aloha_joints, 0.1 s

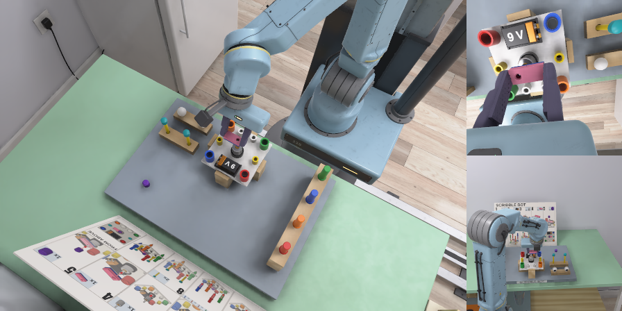R joints 8 -3 -24 124 3 47 126, 402 -172 159, 38 -1 -92, 0 -100 1, 39. Torso joints 353. Camera 713 26 852, -35 -20 -91, -51 86 1
[0.133, -0.047, -0.418, 2.159, 0.061, 0.817, 2.197, 0.54, 0.353]

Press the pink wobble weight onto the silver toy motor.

[0.134, -0.033, -0.421, 2.183, 0.095, 0.775, 2.185, 0.00, 0.353]
